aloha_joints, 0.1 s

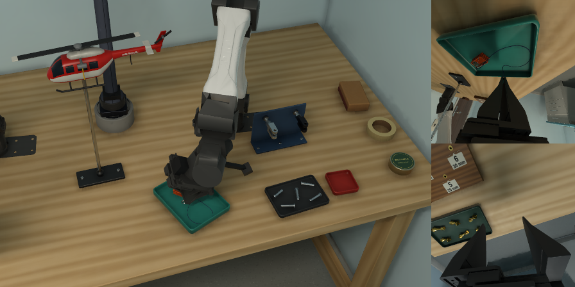R joints -1 26 73 82 87 -1, 397 -296 116, -3 6 -100, 1 100 6, 75. L joints 20 6 116 48 61 -62, 333 147 48, -2 -52 -86, 100 7 -7, 2. Camera 1087 34 1012, -68 15 -72, 18 98 3
[0.350, 0.097, 2.029, 0.835, 1.056, -1.089, 0.03, -0.018, 0.462, 1.282, 1.431, 1.511, -0.009, 1.00]

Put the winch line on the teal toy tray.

[0.364, 0.126, 2.054, 0.812, 1.067, -1.108, 0.00, -0.018, 0.462, 1.282, 1.431, 1.511, -0.009, 1.00]
